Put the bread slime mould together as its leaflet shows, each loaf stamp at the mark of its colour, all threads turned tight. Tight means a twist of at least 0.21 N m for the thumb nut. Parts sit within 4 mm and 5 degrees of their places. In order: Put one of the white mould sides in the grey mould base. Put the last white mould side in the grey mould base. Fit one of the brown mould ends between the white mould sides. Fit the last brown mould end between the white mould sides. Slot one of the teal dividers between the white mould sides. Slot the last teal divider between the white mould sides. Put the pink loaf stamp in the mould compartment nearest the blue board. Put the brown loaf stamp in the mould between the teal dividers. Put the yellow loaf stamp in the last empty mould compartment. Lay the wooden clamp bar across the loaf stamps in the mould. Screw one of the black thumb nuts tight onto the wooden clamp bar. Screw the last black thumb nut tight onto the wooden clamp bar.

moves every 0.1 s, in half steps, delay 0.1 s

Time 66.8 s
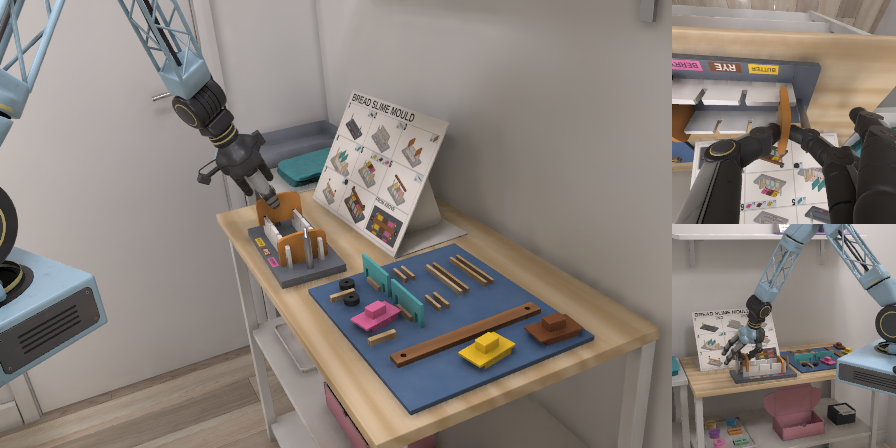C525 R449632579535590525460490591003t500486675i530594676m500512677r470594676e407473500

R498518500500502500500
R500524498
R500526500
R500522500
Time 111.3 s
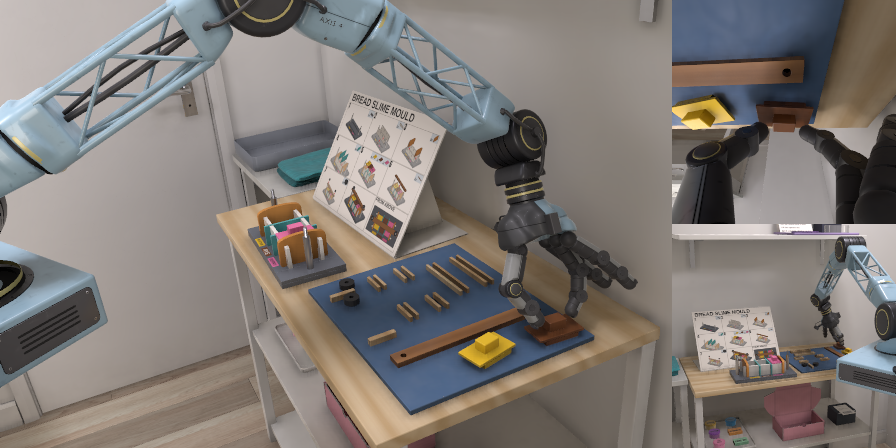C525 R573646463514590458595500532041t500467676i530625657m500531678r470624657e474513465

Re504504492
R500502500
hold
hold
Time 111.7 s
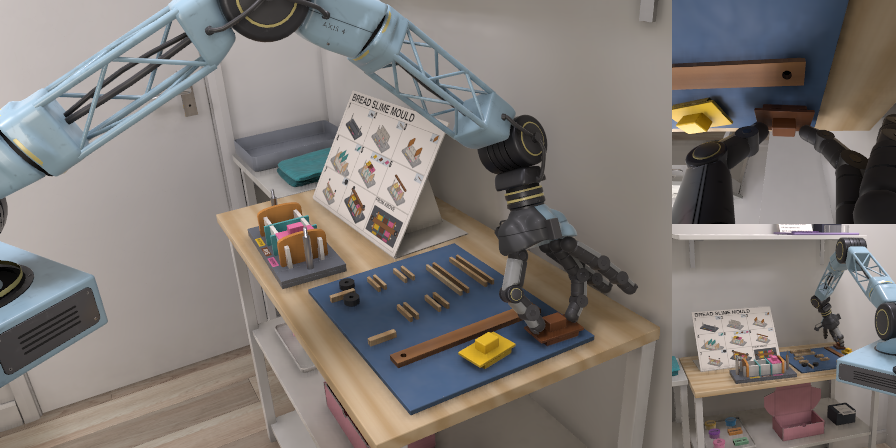C525 R573647462514590458595500532041t500467676i530625657m500531678r470624657e475514464

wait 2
Rt500503500m500497500
Rt500504500m500496500
Rt500504500m500496500
Rt500504500m500496500
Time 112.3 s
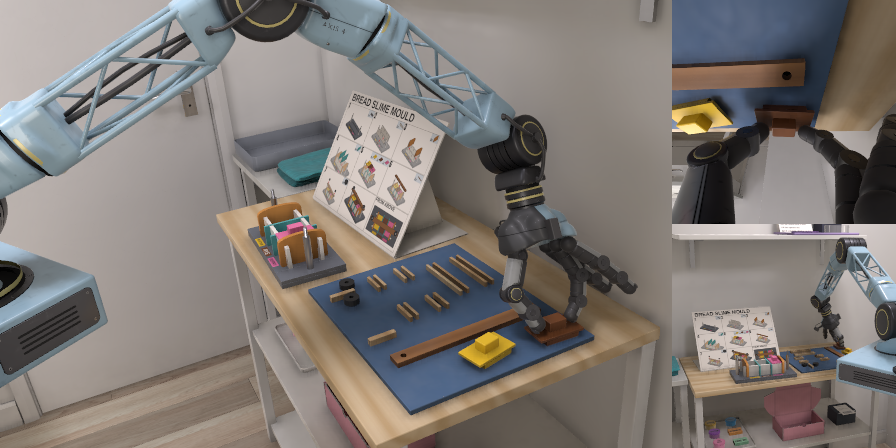C525 R573647463514590458595500532037t500469676i530625657m500529678r470624657e475514464

Rt500504500m500496500
Rt500504500m500496500
Rt500501500m500499500
Rt500508497i500498501m500486495r500497503
Rt500518493i500495504m500472488r500495504
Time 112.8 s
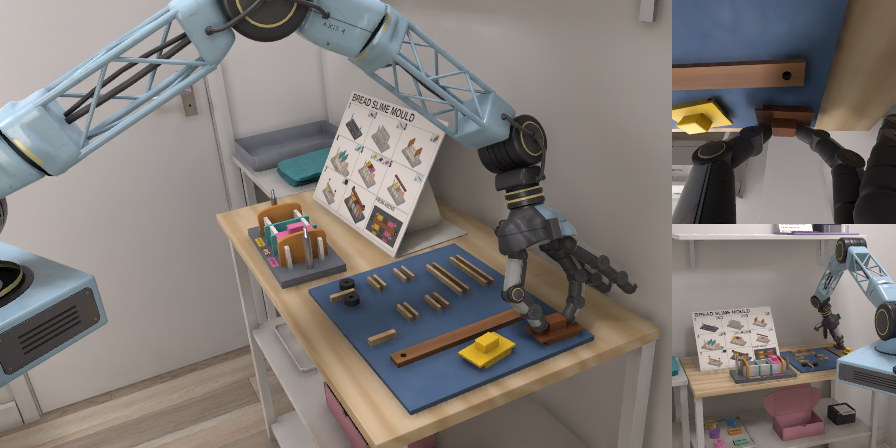C525 R573647463514590458595500532030t500472676i530625657m500525678r470624657e475514464

Rt500522491i500493506m500467485r500493506
Rt500516495i500492506m500476491r500492506
Rt500510497i500492506m500484495r500492506
Ri500492506r500492506
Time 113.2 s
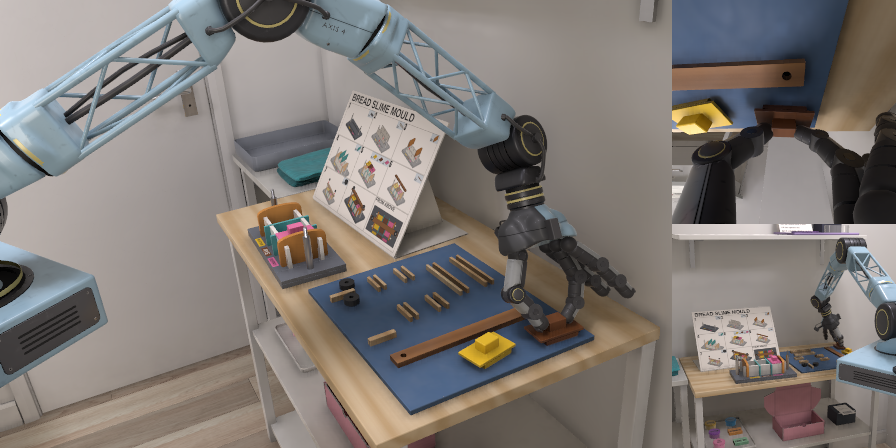C525 R573647463514590458595500532026t500474675i530618663m500523677r470618663e475514464

Ri500492505r500492505
Ri500492505r500492505
R496490504i500492505r500492505
R490472510i500492505r500492505
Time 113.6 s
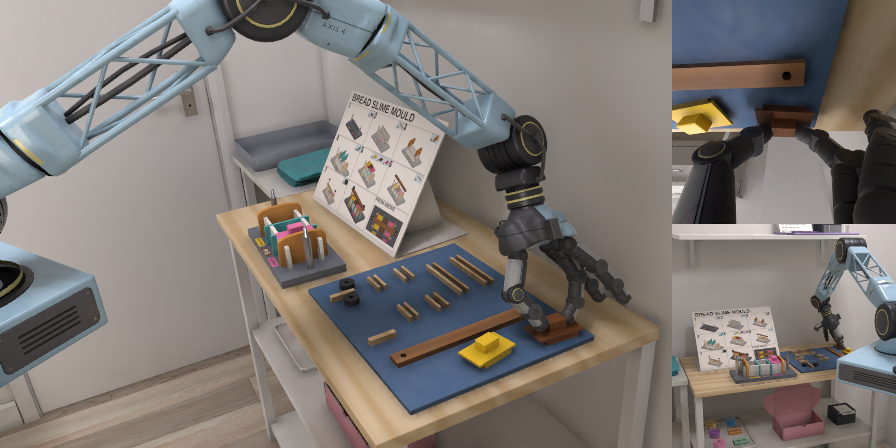C525 R573647463514590458595500532027t500474675i530607670m500523677r470608669e475514464

R471458525i500493504r500492504
R448452546i500496502r500493504
R427460565
R417470575t500513496i500498501m500480492r500496502
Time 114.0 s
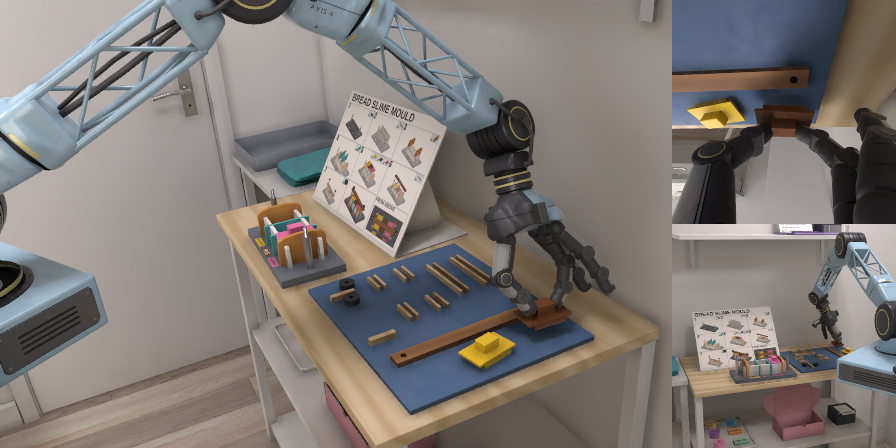C525 R567640467514590459595500532027t500474675i530599675m500523677r470598675e470507466

R413480576t500512496i500497501m500481493
R413482576t500513496m500480492e454460536
R411482578t500515495m500476491e457464532
R413482576t500518493i500498500m500472488
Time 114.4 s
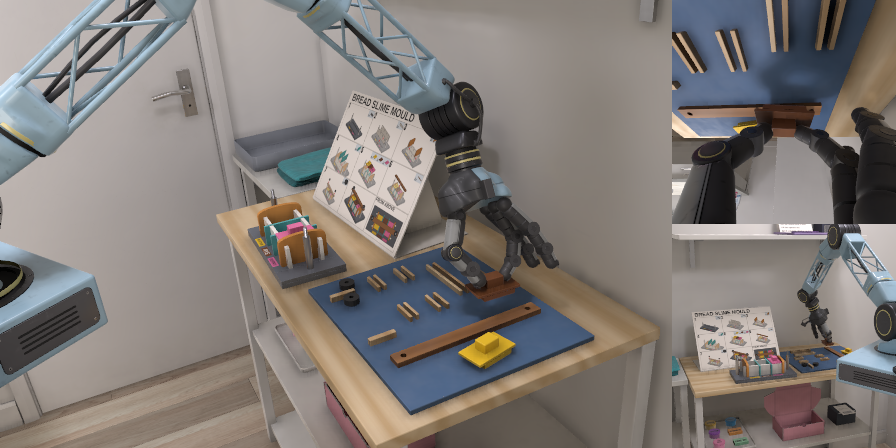C525 R550635483515590459595499532027t500474675i530596676m500523677r470594677e460497475

R413484578500498502500t500517494i500498501m500474489
R413484578t500518493m500473488
R411482578t500517494m500474489r500499500
R411482576t500518493m500473488
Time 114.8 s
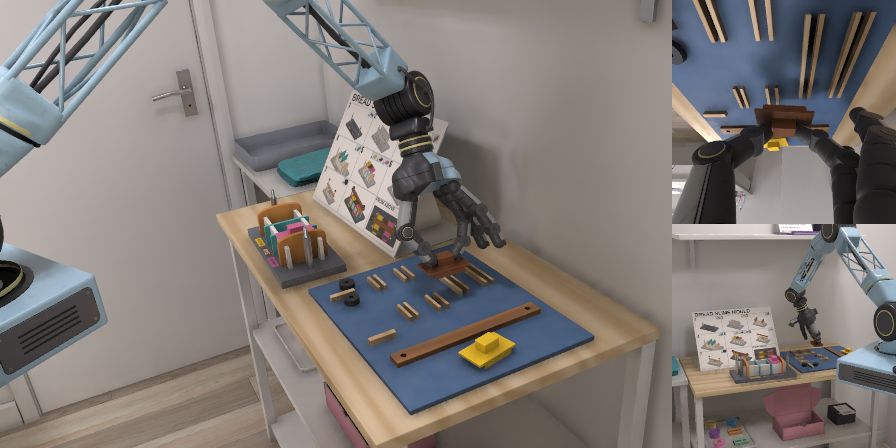C525 R532632499515590459594499533026t500474675i530594677m500523677r470594677e450490482

R413482578t500515495m500476491e457478528
R413484576t500513496i500499500m500480493e461482528
R413484576t500511497m500482494e459484528
R413482578t500510497m500484494e457486530
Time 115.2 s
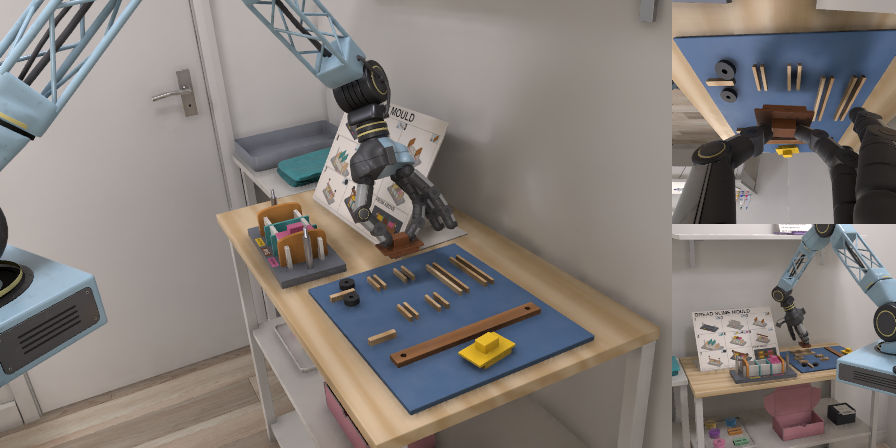C525 R514628514515590459594499533026t500474675i530593677m500523677r470593677e441486488

R411482578500498500500t500512496i500501499m500482493r500501500e459488530
R413484576t500510497m500484495
R413484576
R413482578i500501500
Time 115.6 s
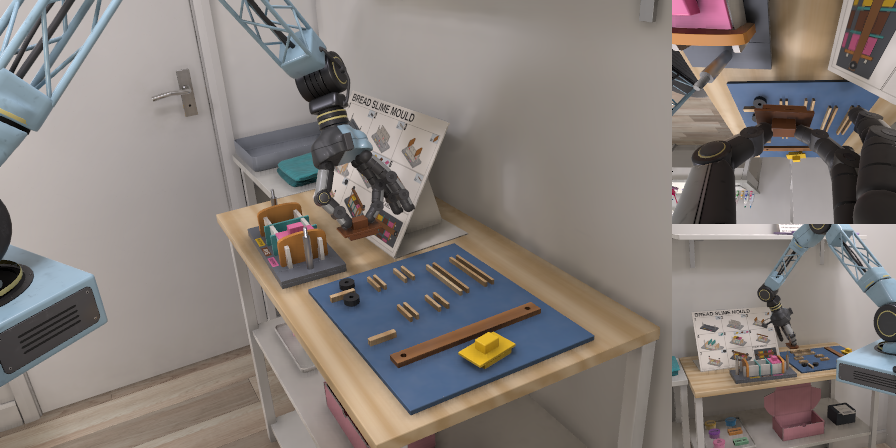C525 R496625530516590459594499534027t500473675i530593676m500523677r470594677e431482495

R413482578m500484494
R411484576
R415488574t500513496m500480492e469506531
R419494571498498502500t500516494m500476490e473510529
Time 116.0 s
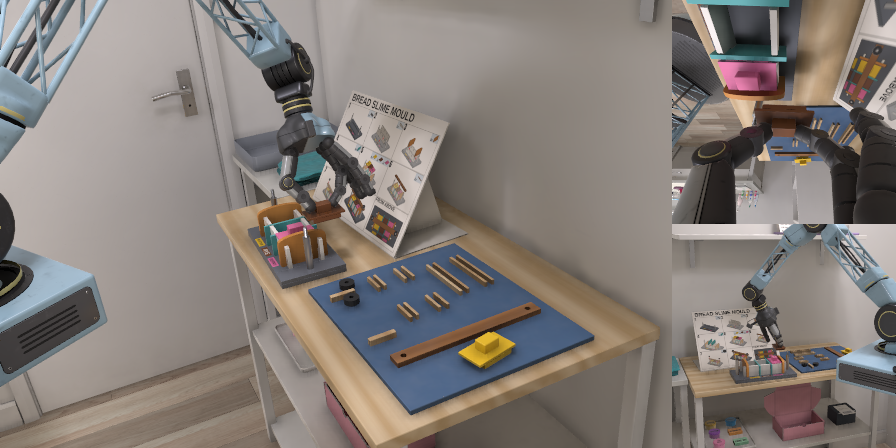C525 R478621546516590459594499534027t500473675i530594676m500523677r470594677e422482501

R429506561t500518493m500472488e479516533
R442524552t500521492m500469486e484522535
R458538536t500523491m500466484e495526534
R479544519t500522491m500467484
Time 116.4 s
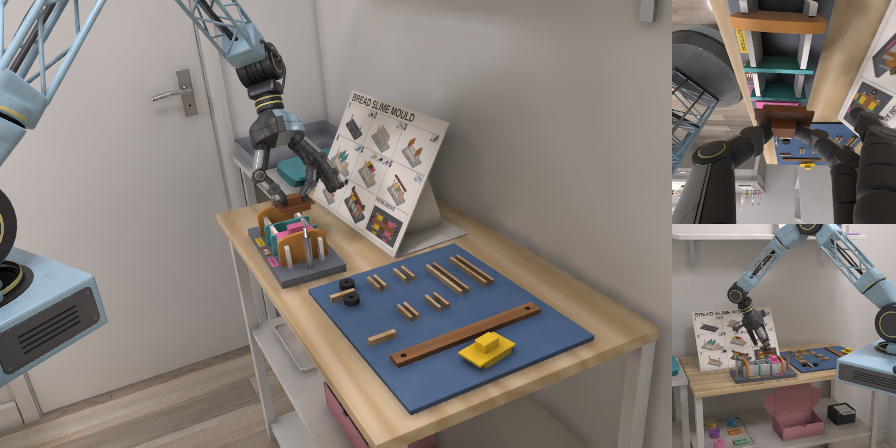C525 R464622559516589458594500535026t500474675i530594676m500523677r470594677e418484508

R492534508t500518493i500499500m500473488r500499500
R498516502t500515495m500476491
R500504500t500510497i500498501m500484494r500499500
Ri500500501
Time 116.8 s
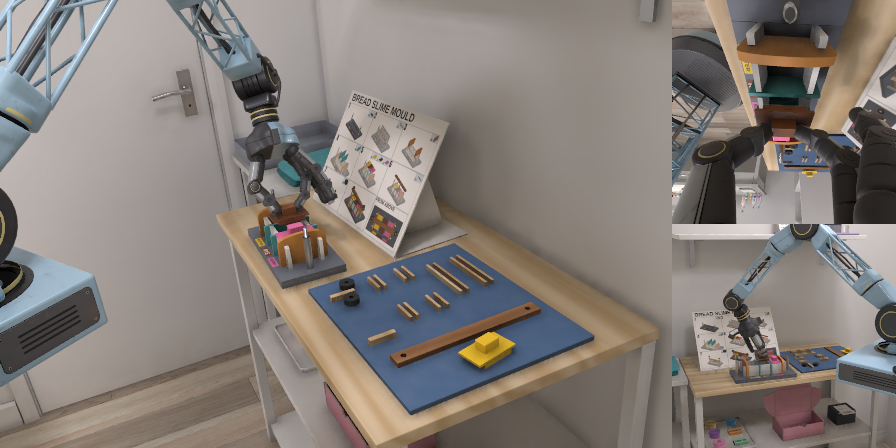C525 R461629562516589458594500535026t500474675i530593677m500523677r470593677e418489512

Ri500501500r500501500
R500502498m500484494
R500508498
R500512498500500498500
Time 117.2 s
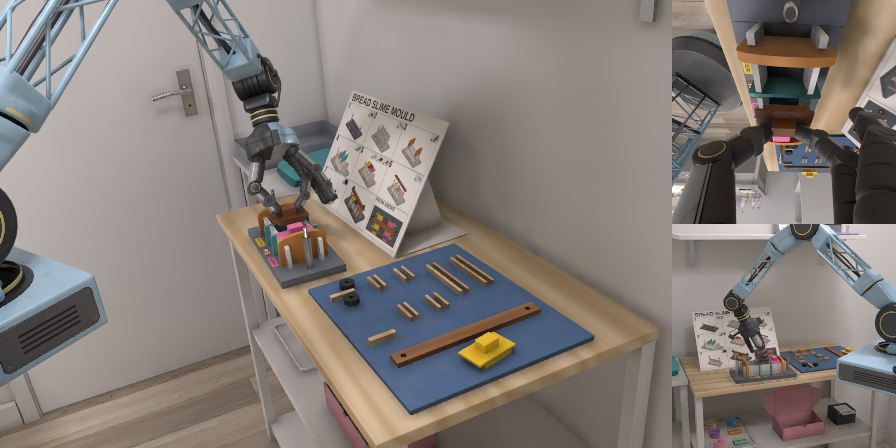C525 R461630562516589458594500535027t500474675i530594677m500523677r470594677e418489512

R500510500
R498506500
hold
R500500500
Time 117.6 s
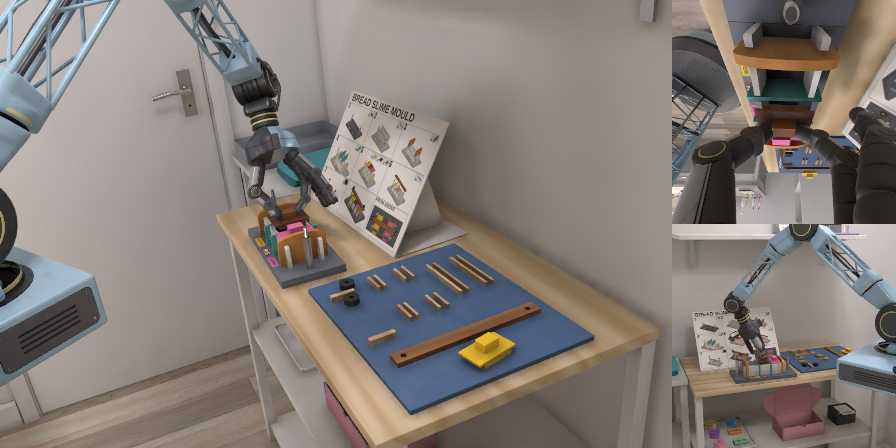C525 R461632562516589458594499535027t500474675i530594677m500523677r470594677e418489513

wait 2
R498502500
R498506502500498500500
R498512502
R500516500
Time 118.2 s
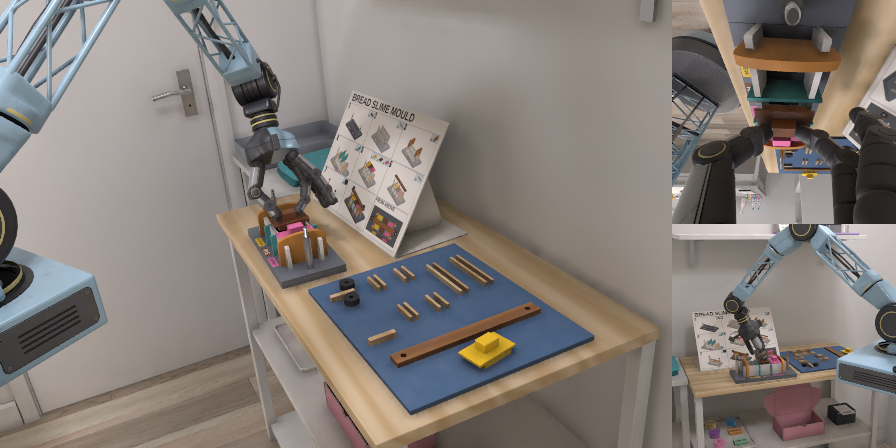C525 R460632562517589458594499535027t500474675i530594677m500523677r470594677e418490513

R500514498
R500510500
hold
hold
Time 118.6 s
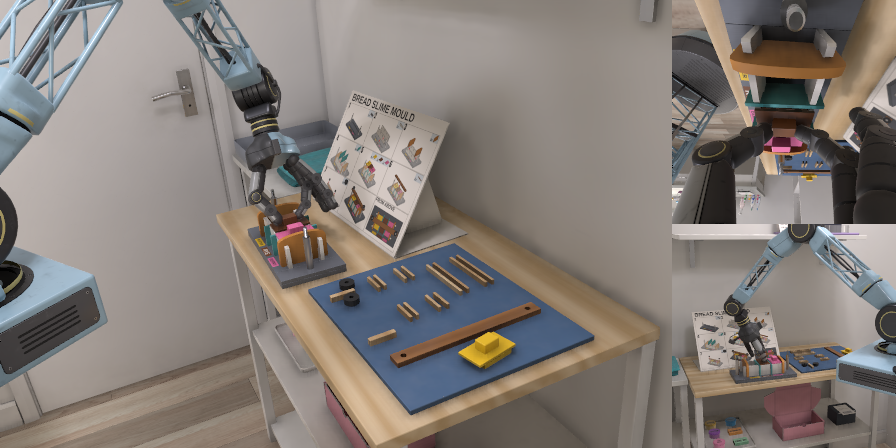C525 R460635562517589458593499536027t500474675i530594677m500523677r470594677e418491515

hold
Rt500509497m500486495
R500498500t500503499m500495499
Rt500499500m500501500
R500498498500500498500
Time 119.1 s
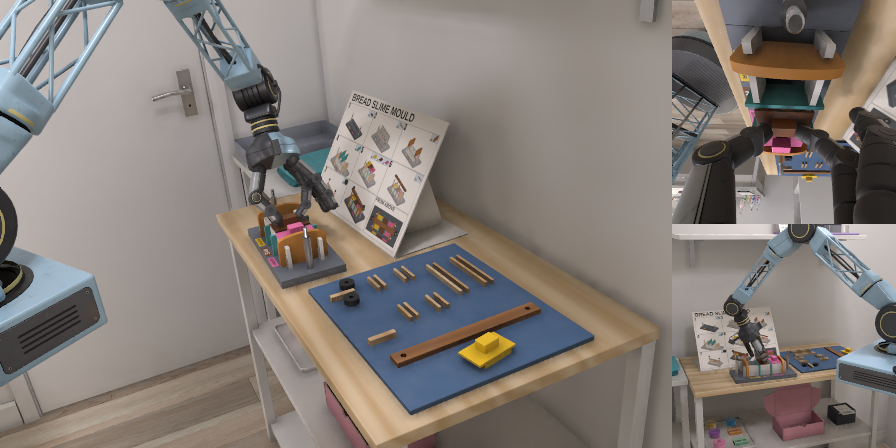C525 R460635562517589458593499536027t500474675i530594677m500524678r470594677e418491515

Rt500499500
Rt500499500m500500499
Rt500497500m500502500
Rt500495500m500504500
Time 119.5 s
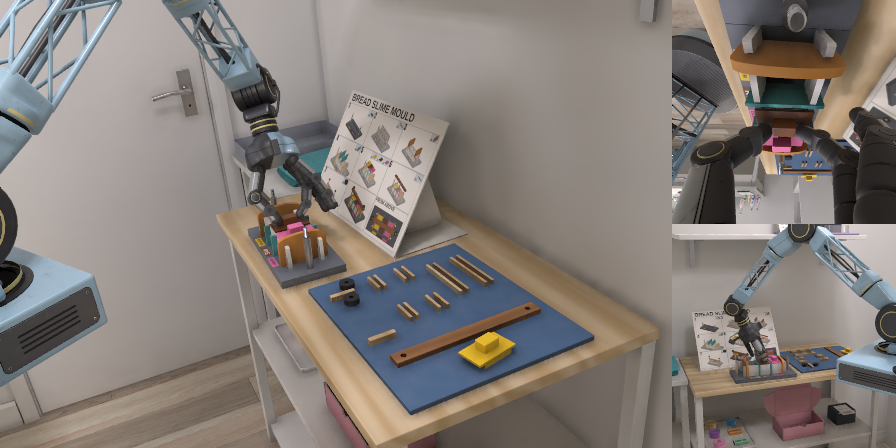C525 R460635562517589458593499536031t500472675i530594677m500526678r470594677e418491515

Rt500496500
R500496500t500498500i500515492m500503500r500515492
R502480498t500499500i500520489r500522487
R506460492i500520488m500501500r500523486
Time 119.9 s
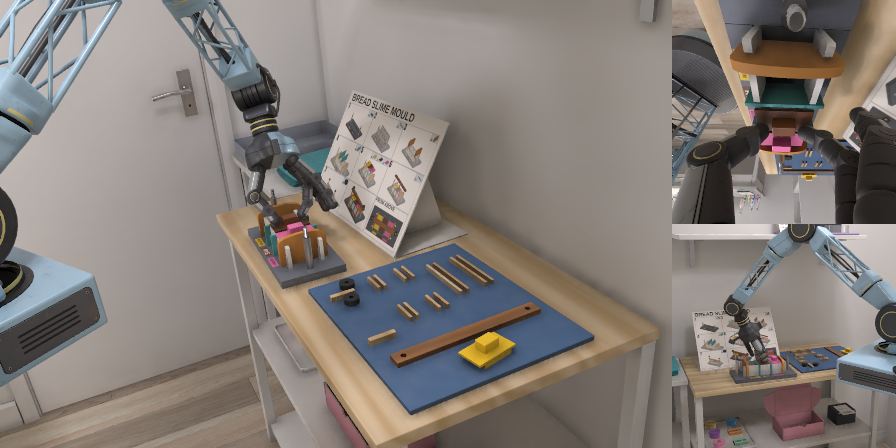C525 R460634562517589458593499536039t500468675i530597675m500529678r470597675e418491514

R521440473i500516489r500516489
R536432449i500511491m500501500r500510492
R555444428500498500500i500507494
R566464415500494502500i500504496r500503497e521462439
